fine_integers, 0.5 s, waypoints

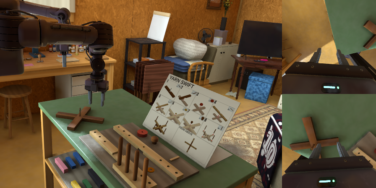R 485 10 97, 0 0 -100, 70 -71 0, 53. L 448 387 206, 0 0 -100, -30 -95 0, 52. Base. Camera -63 -1128 647, 55 76 -36, 83 -56 9
48454,1008,9652,29028,11950,26,5341,44817,38704,20553,31031,-4774,-3,5217,0,0,0

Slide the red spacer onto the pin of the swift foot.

57160,-16716,10440,29409,10804,34,7007,44811,38725,20540,31027,-4772,-5,5217,-4,0,6
